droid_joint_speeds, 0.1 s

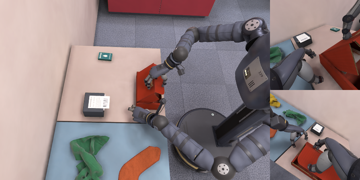R joints 48 30 -51 113 36 -86 59, 537 -63 169, -2 22 -97, 100 7 -1, 62, tips 15 8 124, 24 85 126, 6 85 125, -10 40 66, -21 39 60. L joints 59 32 -76 81 67 -34 36, 615 35 63, -10 -46 -88, -94 32 -6, 78, tips 15 0 124, 24 -93 126, 6 -93 126, -10 -40 66, -21 -39 60. Torso joints 718. Base. Camera 724 520 1134, -7 -50 -86, -100 3 6

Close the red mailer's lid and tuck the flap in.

[-0.22, 0.12, -0.07, 0.25, -0.44, 0.27, 0.11, 0.39, 0.001, 0.049, 0.005, 0.000, 0.000, 0.000, 0.001, -0.009, 0.000, 0.000, 0.000, 0.000, 0.000, 0.000, 0.000, -0.02, -0.17, -0.04, -0.03, -0.14, -0.06, 0.06, 0.18, 0.000, 0.000, 0.000, 0.000, 0.000, 0.000, 0.000, 0.000, 0.000, 0.000, 0.000, 0.000, 0.000, 0.000, 0.000, 0.000, 0.000, 0.000, 0.00]
